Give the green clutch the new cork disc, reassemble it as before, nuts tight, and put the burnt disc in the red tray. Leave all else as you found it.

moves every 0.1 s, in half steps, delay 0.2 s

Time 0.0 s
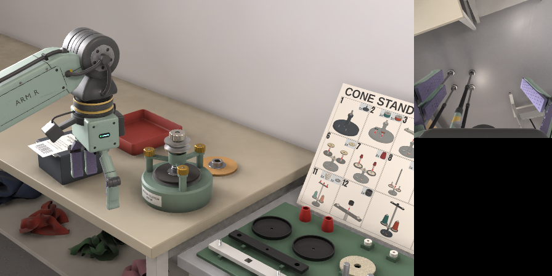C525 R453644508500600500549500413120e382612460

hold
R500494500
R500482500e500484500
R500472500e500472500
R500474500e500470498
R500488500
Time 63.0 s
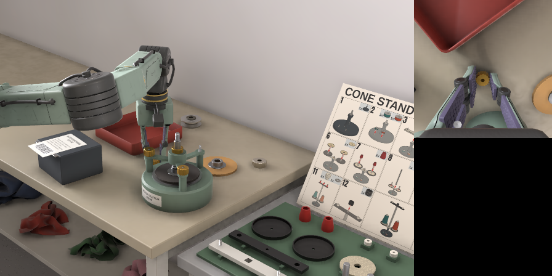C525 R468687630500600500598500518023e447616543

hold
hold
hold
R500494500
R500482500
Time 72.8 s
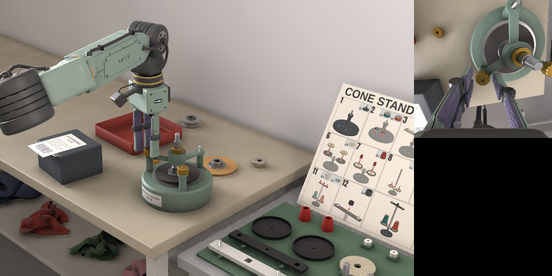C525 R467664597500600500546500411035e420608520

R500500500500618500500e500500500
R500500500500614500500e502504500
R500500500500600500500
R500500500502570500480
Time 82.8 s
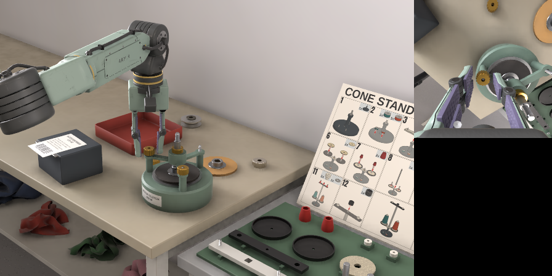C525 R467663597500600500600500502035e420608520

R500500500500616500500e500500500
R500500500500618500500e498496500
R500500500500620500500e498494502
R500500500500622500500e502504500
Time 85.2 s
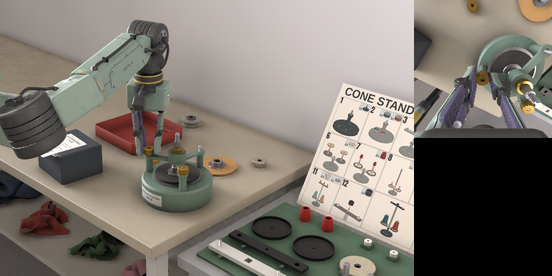C525 R468663597500600500600500491023e424618519

R500498498500382500500e498496500
R500498498500382498500e498498500
R500498498500380498500e500500500
R500496498500382500500e500500500
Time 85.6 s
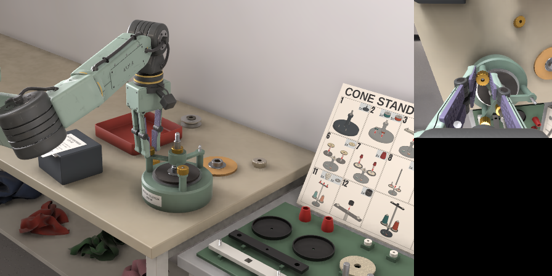C525 R468663597500600500570500572023e424618519

R500496498500380500500e500500500
R500498498500380498500e506516501
R500498500500384498500e512530500
R500500500500402500500
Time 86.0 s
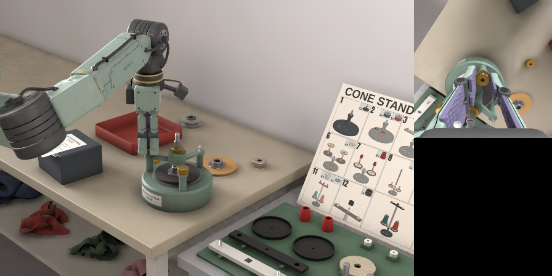C525 R467663597500600500488500599023e424618519

R500500500500424500500
R500500500500456500500e506512503
R500500500498484500500
hold
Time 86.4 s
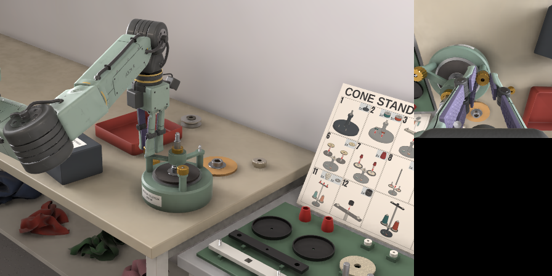C525 R467662597500600501425500567023e427626519

hold
R500488500
R500476500500502500500
R497464506500510500500e493456505
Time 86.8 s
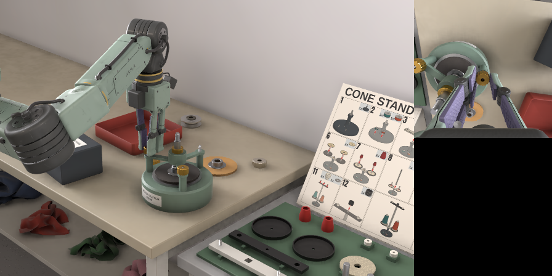C525 R467663597500600500421500561023e427625520

R492460517500524500500e487430510
R484468536500550500500e494428519
R476484553502574500500e507450525
R472496564502592500500e512452531
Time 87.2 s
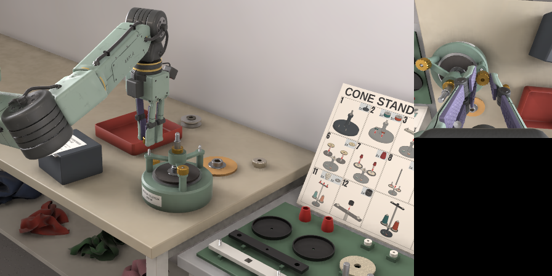C525 R467656598500600500426500568023e426617521

R470504564502602500500
R473518558500604500500e522476531
R476534551500606500500e532502528
R483550538502606500500e533524518
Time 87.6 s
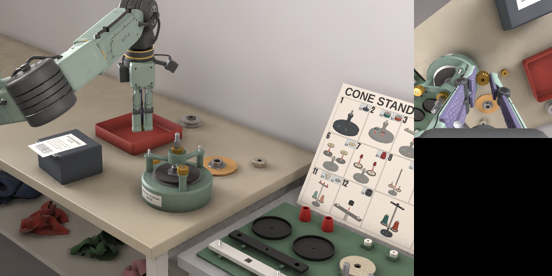C525 R461654611500600500480500598023e428605527

R489560524502606500500e529540506
R495568511502608500500e518532500
R499572504500608500500e504506499
R500570500500592500500
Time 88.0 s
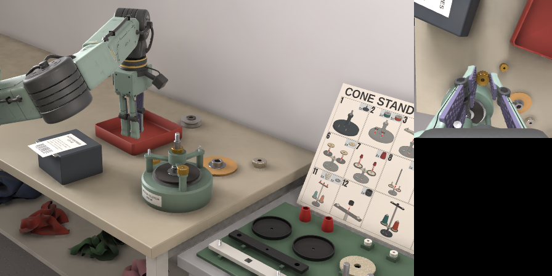C525 R457664619500600500555500584023e434609532

R500566498502574500500e507530493
R500556498502550500500e511542491
R500542500500528500500e512532498
R500526500e506512501
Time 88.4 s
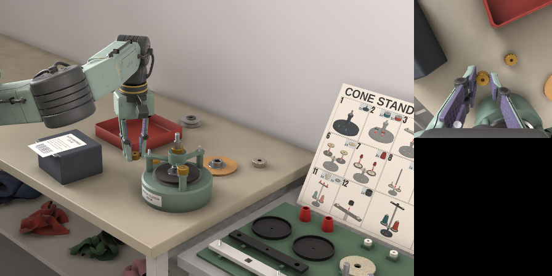C525 R457679619500600500596500530023e436612532

R500518500
R498510500
hold
hold
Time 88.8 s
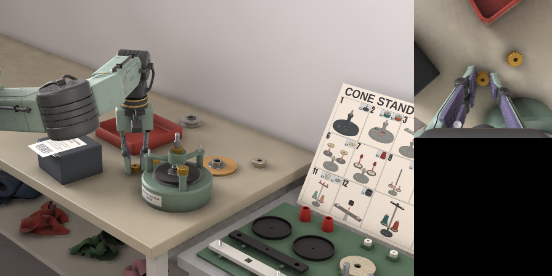C525 R457686619500600500598500517023e438616532

hold
R500502500500500500514
hold
hold
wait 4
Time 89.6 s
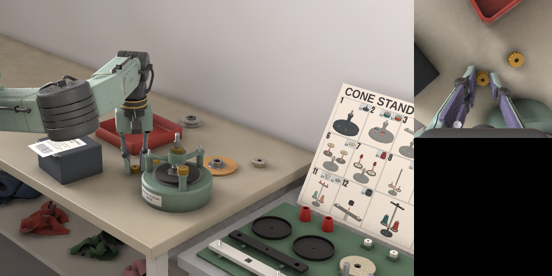C525 R457687619500600500598500517024e438617532

hold
R500494500
R500482500
R502462500500506500500
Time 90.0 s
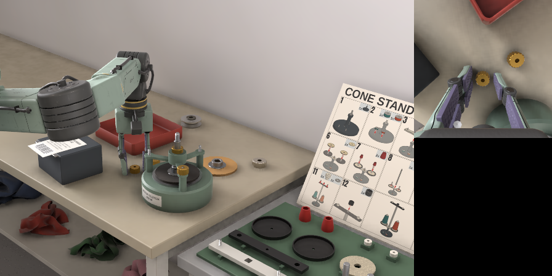C525 R457687619500600500598500518037e438617532

R500438500500518500500
R500420500500540500500
R500414500500568500500e488468502
R502412500500592500500e494480503
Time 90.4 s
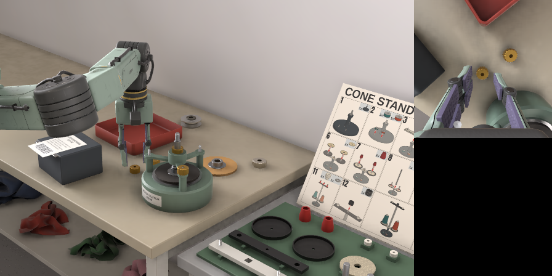C525 R457679619500600500599500512037e436613531

R502414498500602500500e491472505
R505416493500606502500e488472503
R514416482500612502500e488482500
R524428465500612500500e485492490
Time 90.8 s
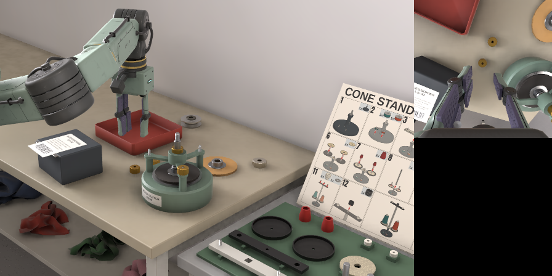C525 R457663619501600500593500462037e434607532

R536446449500612500500e479498480
R542466436500610502500e473498475
R548484429500610502500e468502472
R549494427498610500500e468502474
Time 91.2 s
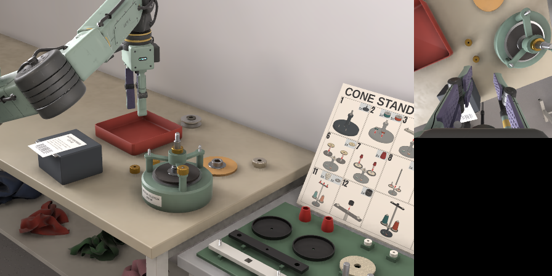C525 R462645613501600500526500403037e430604530

R551500425498610500500e473504477
R551500425498612500500e473500479
R549500427500610500500e476500483
R548506429500608498500e480504484
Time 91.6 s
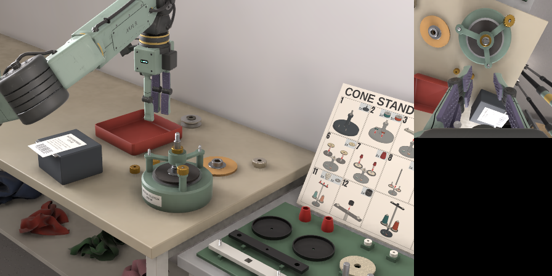C525 R472643597500600500447500415037e424605524

R548516429498610498500e482502486
R541532440498606500500e489506489
R531548456500604500500
R517554476500588498500
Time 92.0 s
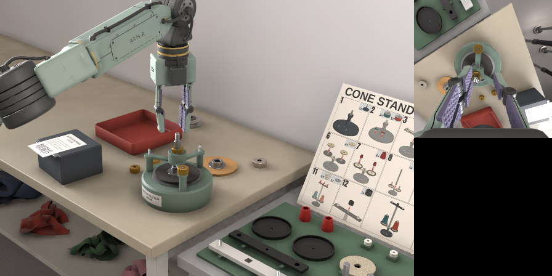C525 R481643584500600501405500470037e419605521

R507542489498560498500
R502528498500534500500
R500512500500514500500
hold
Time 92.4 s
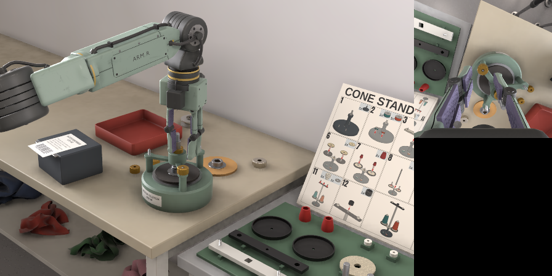C525 R487654575500600500410500543037e417607519

hold
hold
R500510502500504500500
R500520502500506500500
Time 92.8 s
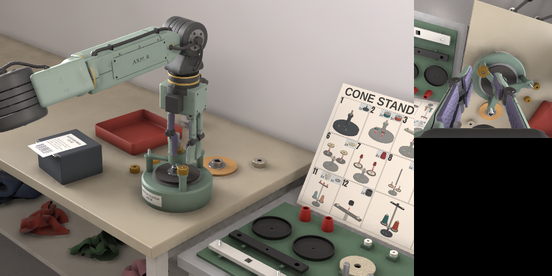C525 R487656575500600500412500548037e417607519

R500528500500506500500
R500532500500506500500
R500530500
R500520500500500500478
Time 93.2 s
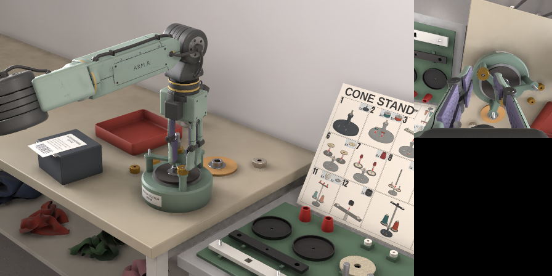C525 R487660575500600500414500552037e418608519

R500510500e496498499
hold
hold
hold
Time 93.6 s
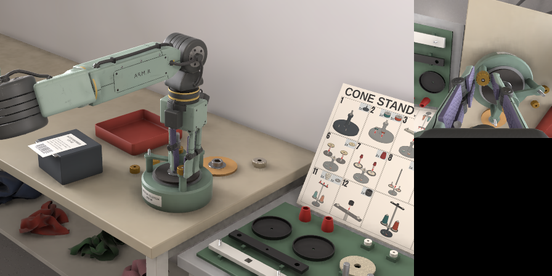C525 R487664575500600500415500552026e418610518

hold
hold
hold
R500498500500494500490
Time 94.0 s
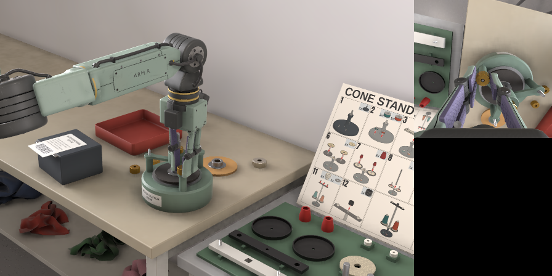C525 R487664575500600500415500552023e418610518

R500498500500462500500
R500498500500424500500
R500498500500400500500e507528493
R500498500500388500500
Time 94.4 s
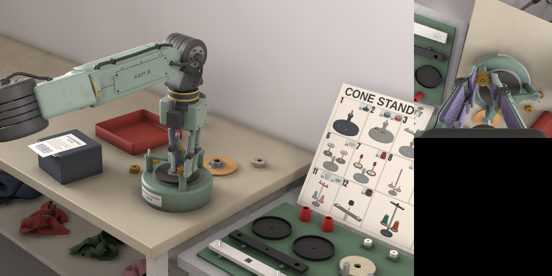C525 R487664575500600500409500542023e418611518

R500498500502382500500e507534493
R500498500502382500500
R500498500500384500500e504512499
R500498500500380500500e498494500
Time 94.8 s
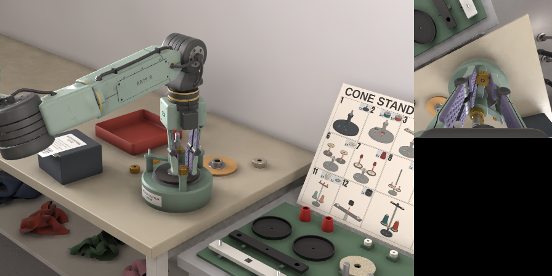C525 R487664575500600500410500456023e420618516

R500498500500382500500e500500500
R500498500500380500500e498500498
R500498500500382500500e498494500
R500498500500384500500e502504500
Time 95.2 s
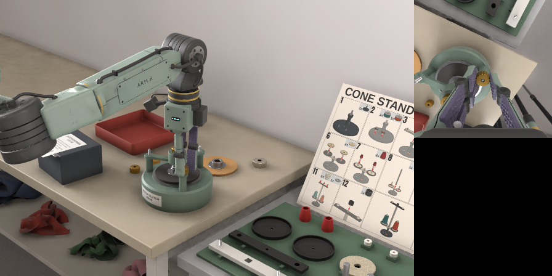C525 R487664575500600500478500403023e421620516

R498498500500380500500e498496500
R498498500500382500500e498494500
R498498500500380500500e502506500
R498498500500382500500e498496500
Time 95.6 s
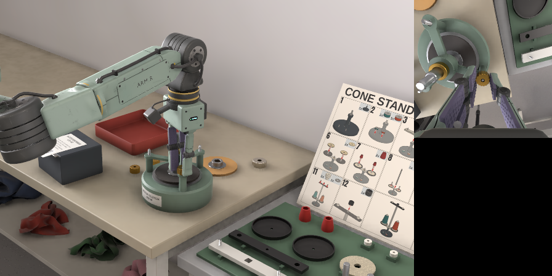C525 R487664575500600500560500420023e420619516

R498498500500382500500e498496500
R500498500500384500500e504510499
R500498500500382500500e498494500
R500498498500382500500e498494500
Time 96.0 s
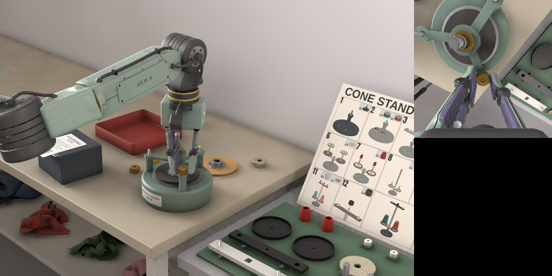C525 R487664575500600500600500495023e420619516

R500498498500382500500e502506500
R500498498500382500500e498496500
R500498500500384500500e500498500
R500498500500384500500e502504500
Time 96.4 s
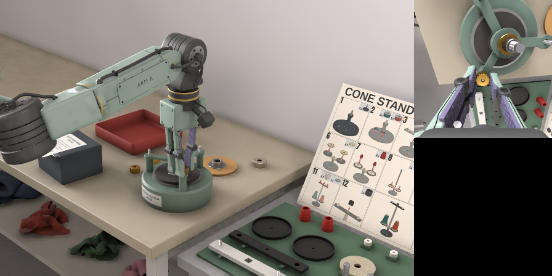C525 R487664575500600500568500573023e421620516

R500498498500382500500e498496500
R500498498500386500500e500500500
R500498498500404500500
R500498500500424500500e506516499
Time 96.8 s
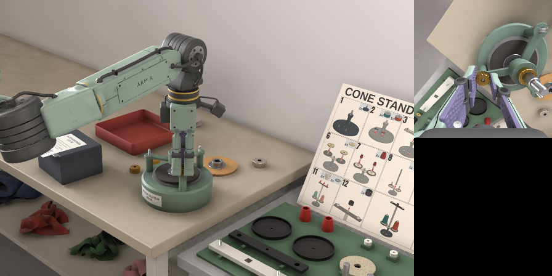C525 R487664575500600500488500599023e420619516

R500498500500458500500
R500498500500484500500
hold
hold
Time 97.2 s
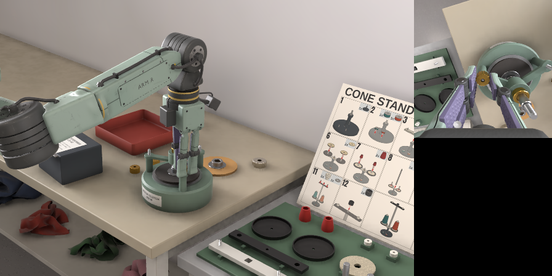C525 R487664575500600500446500584023e421622516

hold
hold
R500498498
R500496498
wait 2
R500496498500540500512
R500496498500580500500e492478501
R500498500500602500500e488468502
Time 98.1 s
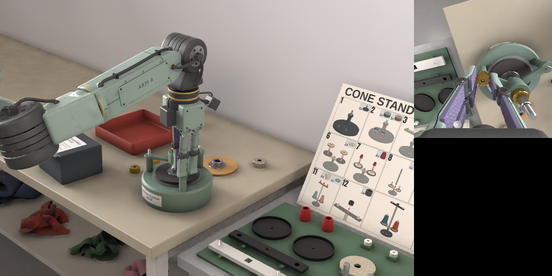C525 R487664575500600500445500583023e421622516

R500502500500614500500e490468503
R500502500500618500500e488466503
R500500500500620500500
R498500500500622500500e487464506
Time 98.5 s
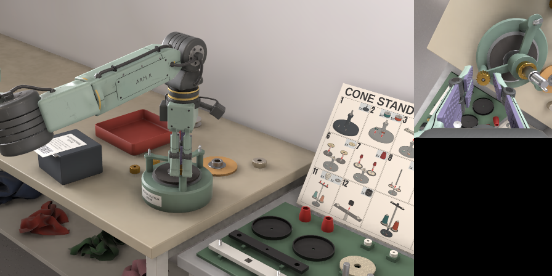C525 R487664575500600500522500598035e420617517

R500500500500620500500
R500498500500618500500e496488502
R500498500500618500500
R500500500500620500500e500504498
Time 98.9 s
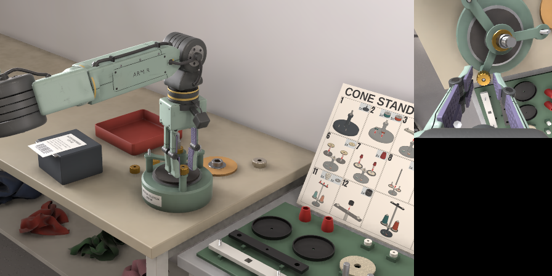C525 R487664575500600500585500553035e417609518

R500500500500620500500
R500502500500618500500e500498500
R500500500500620500500e500500500
R500500500500618500500e502508498
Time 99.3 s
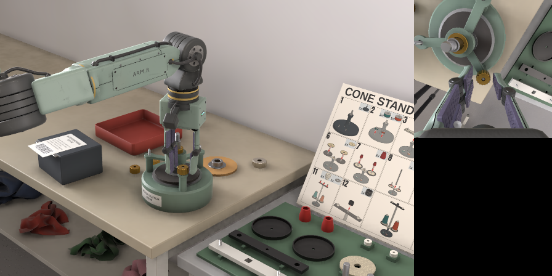C525 R487663575500600500591500459035e417609518

R500500500500620500500e502506500
R500500500500620500500
R500500500500622500500e500500500
R500500500500620500500
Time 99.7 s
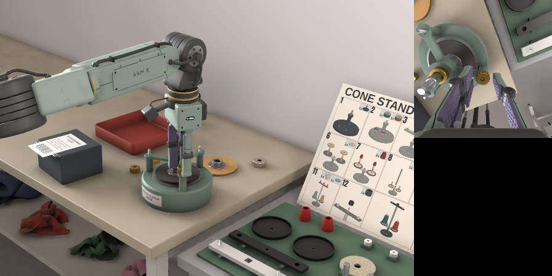C525 R487664575500600500527500404035e417609518

R500500500500620500500e502506498
R500498500500622500500
R500500502500616500500e500500500
R500500500500600500500e502508498
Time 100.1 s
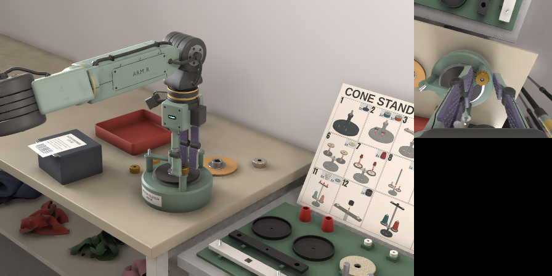C525 R487663575500600500442500419035e417609518

R500502500500572500480
R500500500500504500500
R500498500500440500500e505520495
R500500500500400500500
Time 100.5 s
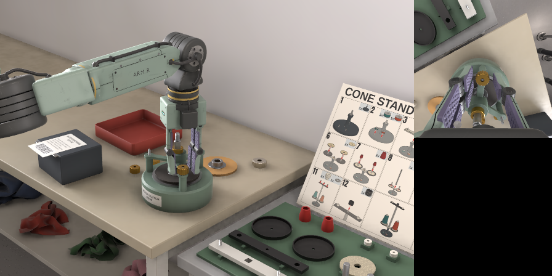C525 R487664575500600500406500467035e417609518

R500500500500384500500e509532495
R500500500500382500500
R500500500500382500500e510530497
R500502500500380500500e508520499
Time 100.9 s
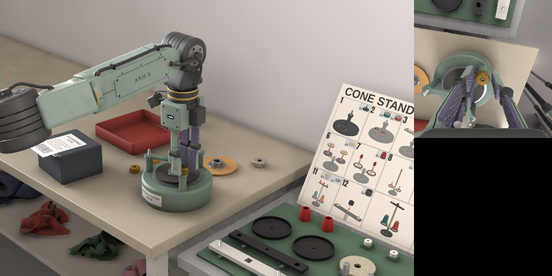C525 R487663575500600500452500412026e419615517

R500502500500380500500e500498500
R498502500498382500500e500500500
R498502500498380500500e500494502
R498502500498380500500e498496500
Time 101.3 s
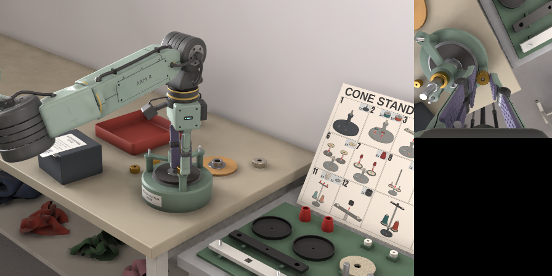C525 R487663575500600501527500404023e420619516

R498502498500380500500e502508500
R498502498500382500500e500500500
R498502498498380500500e500498500
R498502498498382500500e504510499
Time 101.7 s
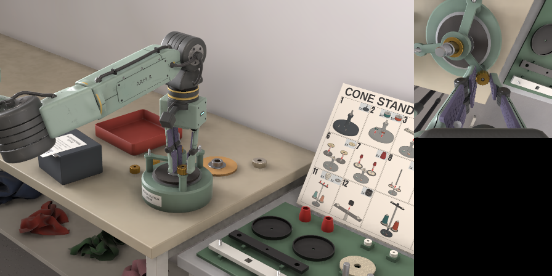C525 R487663575500600500596500470023e420619516

R498502498500380500500e498498500
R498502498500380500500e498496500
R498502498498380500500e500500500
R498500498498378500500e498494500
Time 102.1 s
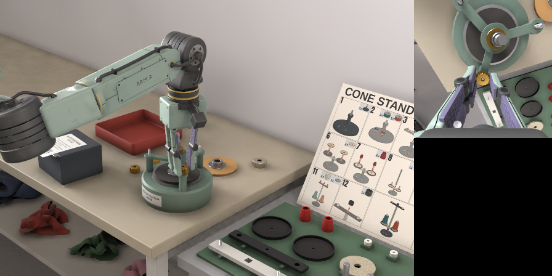C525 R487663575500600500589499545023e420619516

R500500498500382500500e500502500
R500502498500382500500e506518499
R500502498498382500500
R500502498498402500500e508524499
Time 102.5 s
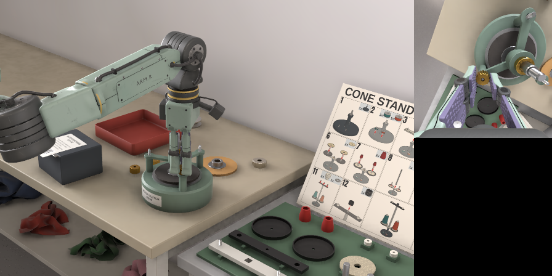C525 R487663575500600500510500599023e420619516

R500502498500422500500
R500502498500458500500
R500502498500484500500
hold
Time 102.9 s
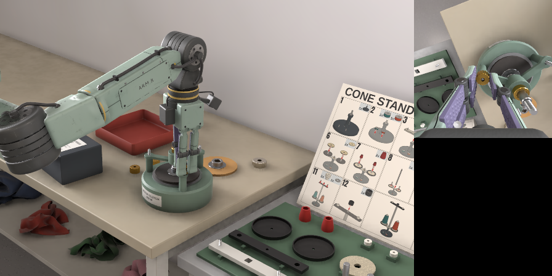C525 R487663575500600500447500585023e422624516

hold
R500502498500540500512e494486499
R500502498500582500500
R500500500500606500500e490474499
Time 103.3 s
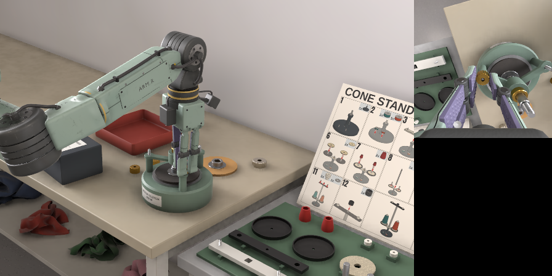C525 R487663575500600500447500585023e422625516

R500500500500614500500e490470501
R500498500500620500500e490466503
R500500500500622500500e491464505
R500500500500618500500
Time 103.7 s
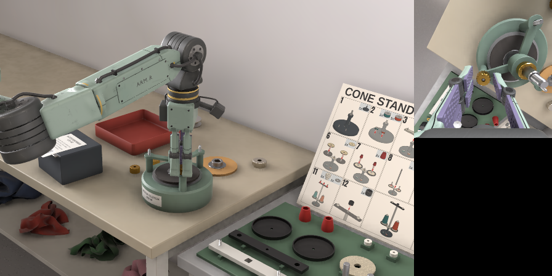C525 R487663575500600500511500599035e420620516

R500498500500620500500e489466505
R500500500500618500500e489462507
R500500500500620500500
R500500500502620500500e496494501
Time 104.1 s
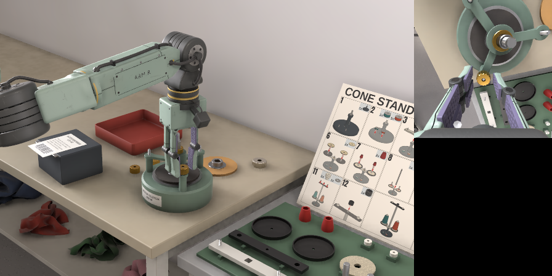C525 R487663575500600500590500544035e418613517

R500500500500620500500
R500500500500618500500e502504500
R500498500500620500500
R500500500500620500500e502506498
